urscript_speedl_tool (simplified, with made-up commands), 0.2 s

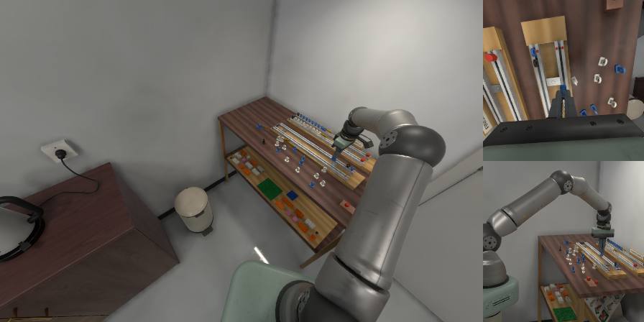R 463 617 572, 0 100 0, -81 0 -58, 4. Base. Camera 1544, 0 75 66, 100 0 0

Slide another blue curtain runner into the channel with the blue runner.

speedl(in_tool([0.206, -0.104, -0.045, -0.01, 0.00, -0.06]), a=5)
rq_move(255)
set_base([0.000, 0.000, 0.00])
